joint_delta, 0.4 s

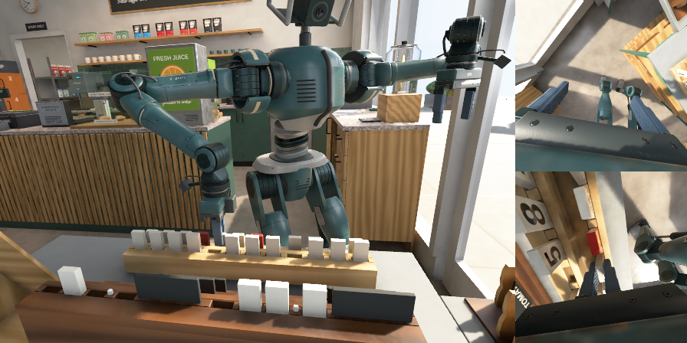R joints 91 97 -128 129 -115 63 -19, 244 -394 52, 0 0 -100, -83 55 0, 12. L joints 97 60 -79 121 -78 102 -118, 374 238 307, 0 0 -100, 0 -100 0, 110. Torso joints 405. Base. Camera 839 -545 414, -87 38 -30, 42 91 -5

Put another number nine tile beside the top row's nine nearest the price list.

R469518562518520526488488 L500501500501500500500500 B500500500
